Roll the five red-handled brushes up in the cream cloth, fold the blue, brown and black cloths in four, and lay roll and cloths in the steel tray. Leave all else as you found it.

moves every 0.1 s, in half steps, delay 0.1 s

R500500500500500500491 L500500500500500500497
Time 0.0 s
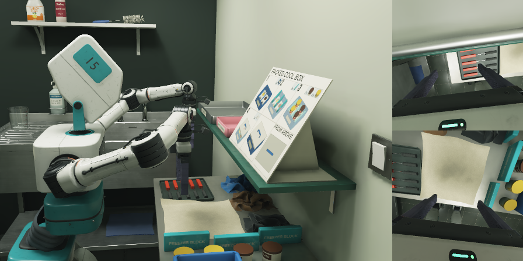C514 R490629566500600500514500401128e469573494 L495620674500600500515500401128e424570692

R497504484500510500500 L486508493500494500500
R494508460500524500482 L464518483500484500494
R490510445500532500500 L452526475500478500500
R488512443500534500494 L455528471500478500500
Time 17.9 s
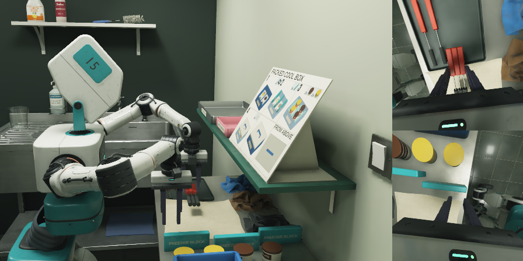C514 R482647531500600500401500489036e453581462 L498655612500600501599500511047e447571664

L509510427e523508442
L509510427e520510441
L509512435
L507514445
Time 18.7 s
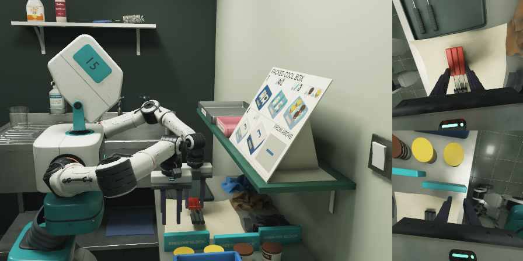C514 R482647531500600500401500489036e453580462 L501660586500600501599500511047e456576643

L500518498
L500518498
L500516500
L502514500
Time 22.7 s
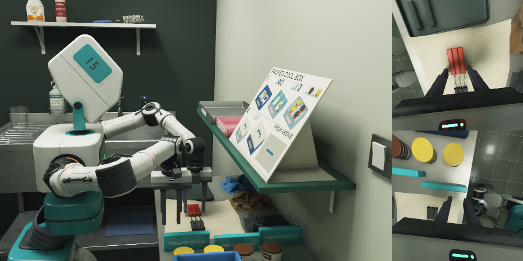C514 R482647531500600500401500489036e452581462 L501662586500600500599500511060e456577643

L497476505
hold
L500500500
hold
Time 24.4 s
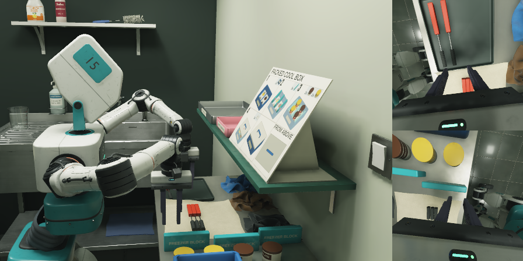C514 R482647531500600500401500489036e452580462 L489652618500600500599500517060e440568674

L473506567
L473510567e459506547
L473510567e458506544
L475510565
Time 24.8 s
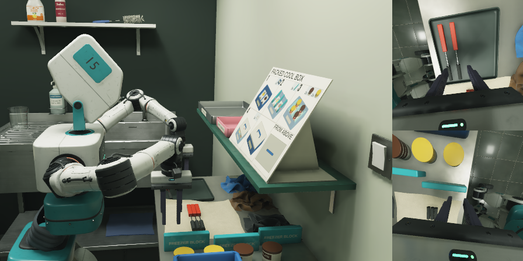C514 R482647531500600500401500489036e452581462 L483654632501600499599500517060e432569685

L477514558
L482516549
L485514536
L491514524
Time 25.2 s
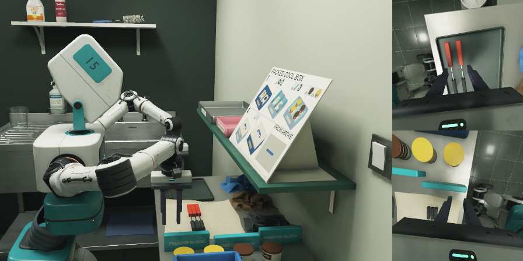C514 R482647531500600500401500490036e452580462 L478656645500600499599500517060e423573694

L495518513
L499522506
L500524502e507520505
L500524500e507524505
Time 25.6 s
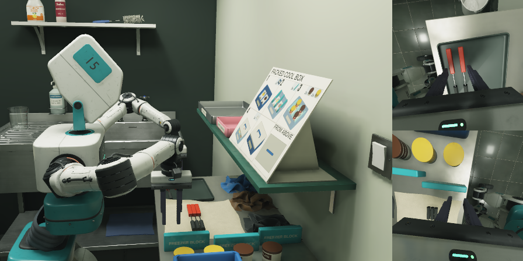C514 R482647531500600500401500490036e452580462 L476661648500600500599500517060e422576697

Re498494500 L500520500
L500514500
hold
hold
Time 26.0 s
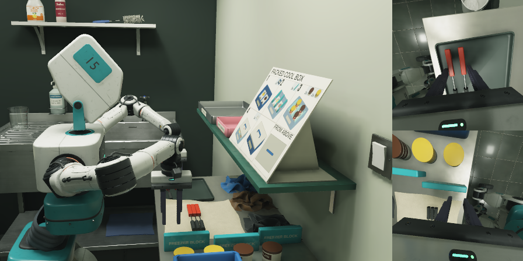C514 R482647531500600500401500490036e452580462 L476664648500600500599500517060e422578697

hold
L500500500500500500496
hold
L500500500500500500490
hold
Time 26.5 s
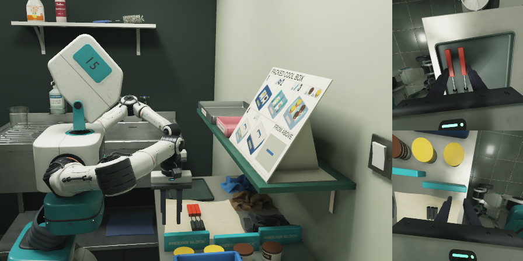C514 R482647531500600500401500489036e452580462 L476665648500600500599500517050e422578697

hold
hold
L500500500500500500494
hold
hold
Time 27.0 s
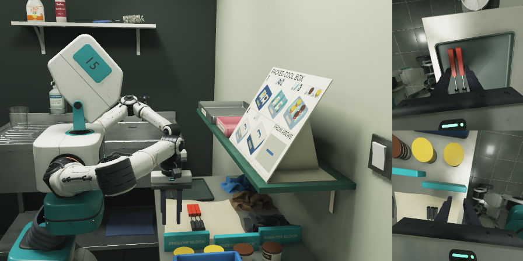C514 R482647531500600500401500489036e452580462 L476665648500600500599500517044e422578697

hold
L500500500500500500494
hold
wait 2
L500500500500500500495
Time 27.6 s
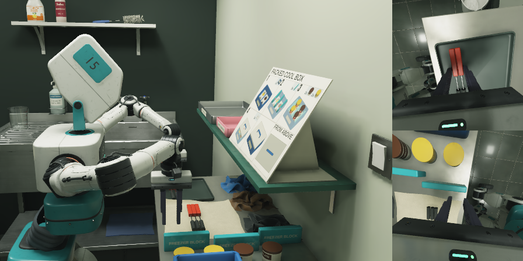C514 R482647531500600500401500489036e452580462 L476665648500600500599500517038e422578697

hold
hold
hold
L500500500500500500494
hold
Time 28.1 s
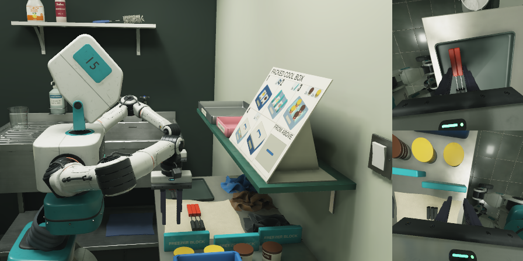C514 R482647531500600500401500489036e452580462 L476665648500600500599500517033e422578697

hold
hold
L500500500500500500491
hold
hold
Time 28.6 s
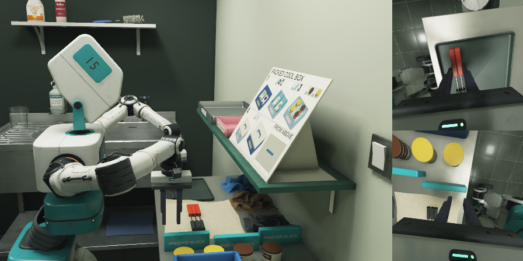C514 R482647531500600500401500489036e452580462 L476665648500600500599500517031e422578697

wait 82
L500492500
L500482500
L502474500
L502470500
L502472500
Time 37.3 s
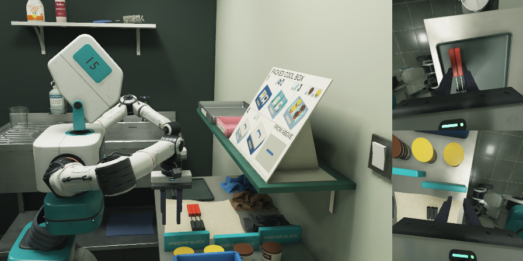C514 R482647531500600500401500489036e452580462 L476662648500600500599500517031e422577697

L504476499
L509482492500502500500
L512484479500504500500
L519486465
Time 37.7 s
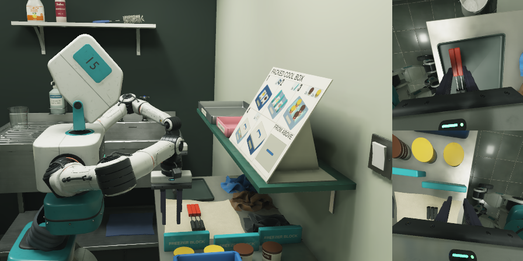C514 R482647531500600500401500489036e452580462 L478656647500600500599500516031e423575695

L527488452500502500500
L530490439500504500500
L533490432500504500500
L534490428500504500500e547484443
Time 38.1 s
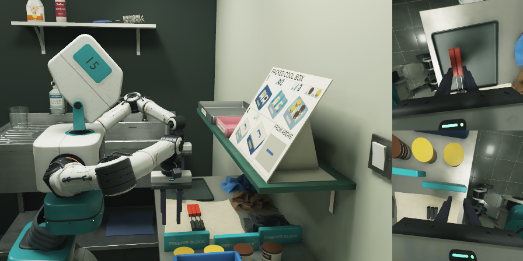C514 R482647531500600500401500489036e452580462 L483654638500600500599500514031e430573689

L533492426e545486440
L532494430500504498500e541494442
L529498433e538500447
L525500433e534500448
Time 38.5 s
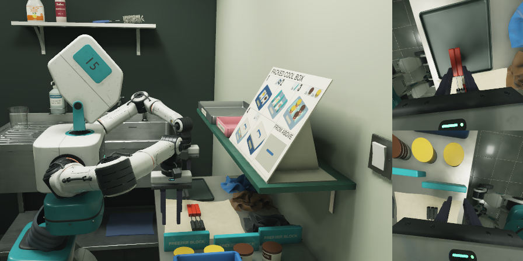C514 R482647531500600500401500490036e452580462 L490652622500600501599500511031e440571676

L523502432e532502446
L522502430e529502443
L522504428e530506439
L522506428e528508437
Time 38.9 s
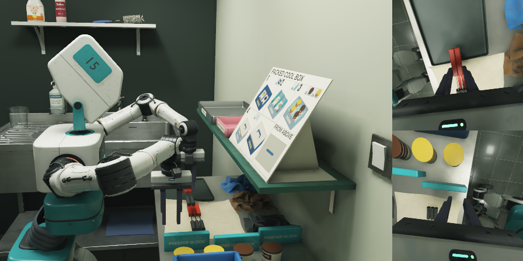C514 R482647531500600500401500489036e452580462 L496652605500600501599500511031e450572660

L520508430e524510438
L517510435e519512443
L515510444
L510510459
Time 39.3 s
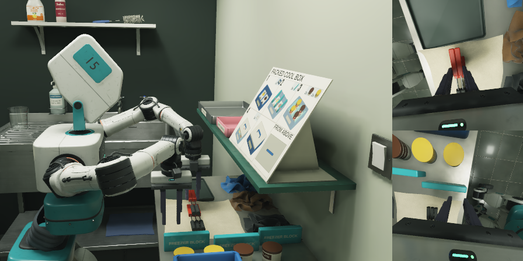C514 R482647531500600500401500489036e452580462 L500654590500600501599500511031e454574647

L507510474
L503512487
L503516495
L502520498
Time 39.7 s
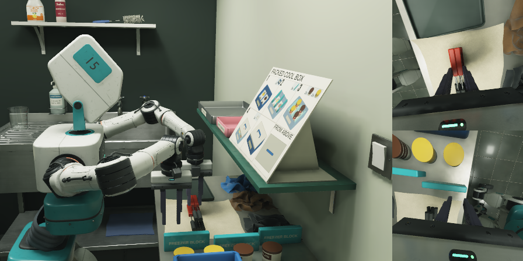C514 R482647531500600500401500489036e452580462 L501656585500600500599500511031e456576643

L500520498
L500518498
L500514498
hold
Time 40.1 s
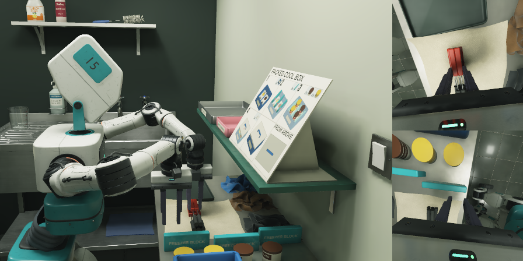C514 R482647531500600500401500489036e452580462 L502661585500600500599500511031e456578643

L500502500
hold
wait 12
L500502500
L500502500500500500508
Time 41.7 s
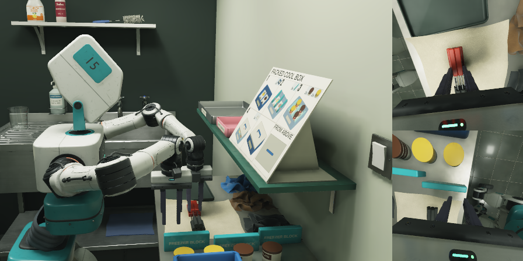C514 R482647531500600500401500489036e452580462 L502662585500600500599500511031e457578643

L500502500
L500502500500500500510
L500500500500500500506
L500500500
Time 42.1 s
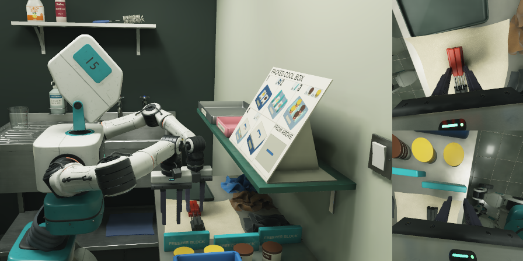C514 R482647531500600500401500489036e452580462 L502662585500600500599500511041e457579643

hold
hold
hold
L500500500500500500507
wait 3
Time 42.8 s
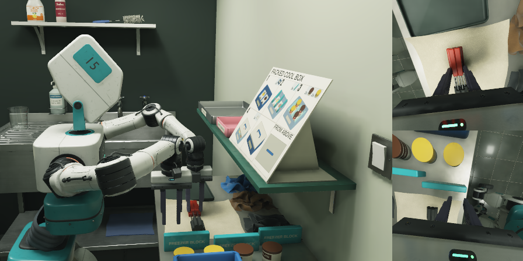C514 R482647531500600500401500489036e452580462 L502662585500600500599500511037e457579643

hold
hold
L500498500
L496484503
L495468505
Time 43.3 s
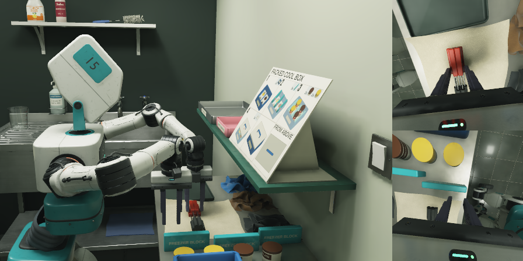C514 R482647531500600500401500489036e452580462 L502661585500600500599500511044e457578643

L493458508
L492458510
L495474507
hold
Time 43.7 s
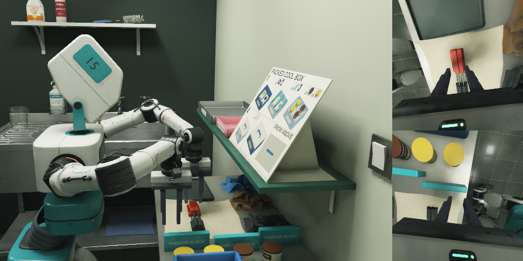C514 R482647531500600500401500489036e452580462 L500653587501600500599499511044e455574645

hold
hold
R500506508 L481502514500500500497
R497514515500500500497 L459504529500500500493
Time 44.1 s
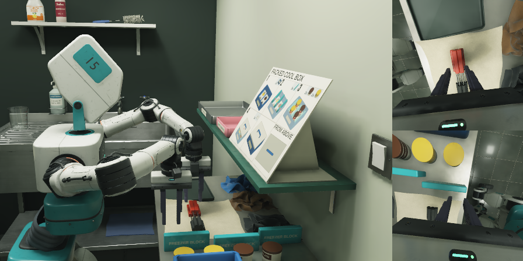C514 R482647531500600500401500490036e452580462 L500653587500600500599500511044e455574645

R496520521 L447504540e477478556
R497524523 L442504543500500500491e473476557
R497526525 L440506543e473482555
R498528527 L443510539e475488548
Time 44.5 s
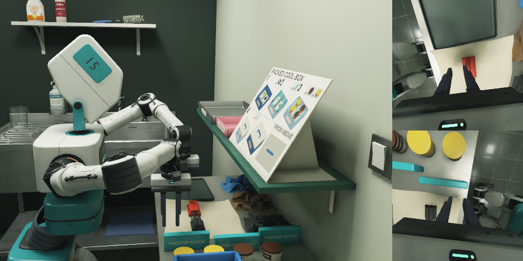C514 R481653536500600499401500489033e456580466 L486654597501600500599499511034e448569659

R496532529 L447518530
R496534529 L452528524
R498534527 L461534518
R498532521 L470534512500500502497
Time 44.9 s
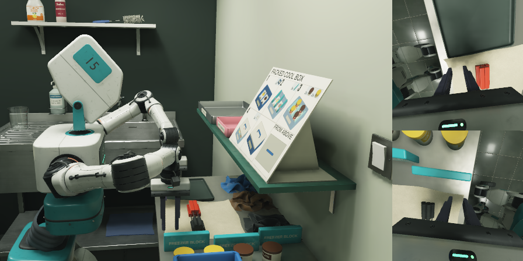C514 R480659542500600499401500489033e460581470 L477659602501600500599499511034e445568665

R498526511 L483528506
R498520502 L496522501
R500516500 L500518500
R500514500 L500514500
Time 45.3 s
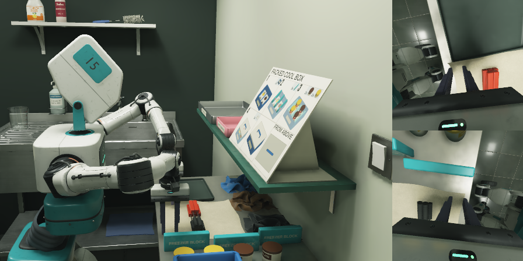C514 R480664544500600500401500490033e462583472 L474664603500600500599500511031e446570667

R500512500 L500512500
R500510500 L500512500
R500508500 L500510500
R500506500 L500506500
